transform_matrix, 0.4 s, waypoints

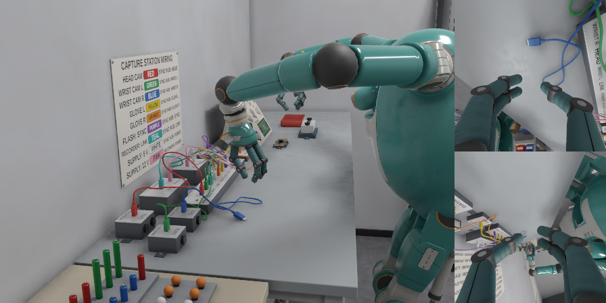R 414 -308 1005, -12 74 -67, -97 7 25, 23, tips 0 -21 145, 12 19 147, -12 19 147. L 459 310 913, -18 -15 -97, 83 -56 -7, 29, tips 0 26 146, 12 -21 146, -12 -21 147. Base. Camera 229 1506 1275, 23 -94 -24, -97 -23 -3
right matrix: -0.225 -0.967 -0.119 0.414 -0.674 0.067 0.735 -0.308 -0.703 0.246 -0.667 1.005; gripper: 0.023; thumb: 0.000 -0.021 0.145; index: 0.012 0.019 0.147; middle: -0.012 0.019 0.147
left matrix: 0.529 0.828 -0.184 0.459 0.817 -0.556 -0.154 0.310 -0.230 -0.068 -0.971 0.913; gripper: 0.029; thumb: 0.000 0.026 0.146; index: 0.012 -0.021 0.146; middle: -0.012 -0.021 0.147
base: 0.000 0.000 0.000

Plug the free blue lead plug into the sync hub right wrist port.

right matrix: -0.225 -0.967 -0.119 0.415 -0.674 0.067 0.736 -0.308 -0.703 0.246 -0.667 1.005; thumb: 0.000 -0.020 0.145; middle: -0.012 0.020 0.147
left matrix: 0.750 0.581 -0.315 0.477 0.589 -0.804 -0.080 0.322 -0.300 -0.126 -0.946 0.910; gripper: 0.020; thumb: 0.000 0.022 0.146; index: 0.012 -0.021 0.147
